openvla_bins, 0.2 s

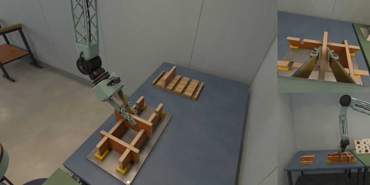R -25 132 818, 60 79 16, -52 54 -66, 17. Base. Camera 743, -1 -78 -63

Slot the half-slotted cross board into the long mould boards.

131 130 127 128 128 128 13 128 128 128
